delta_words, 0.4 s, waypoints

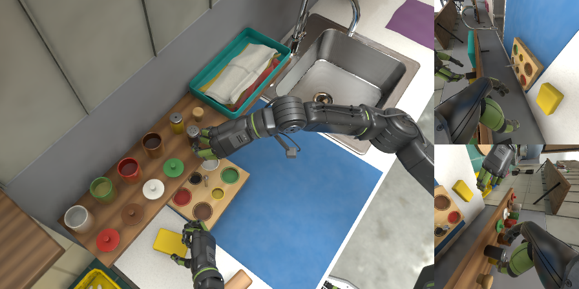R -23 723 409, -58 62 52, -66 0 -75, 48, tips 15 15 124, 23 78 125, 6 78 125, -10 40 67, -21 39 60. L -86 872 189, -72 61 33, -42 0 -91, 65, tips 15 -7 125, 24 -86 126, 7 -86 125, -10 -40 66, -21 -39 59. Base. Camera 1038, 0 88 48, 100 0 0

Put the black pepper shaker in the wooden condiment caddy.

R left 20 down 8 away 14 cw 1 open 1t500500500i500501500m500500500r500500500l500500500 L near 1 tipaway 0 open 1t500500500i500500500m500500500r500500500l500500500 B500500500
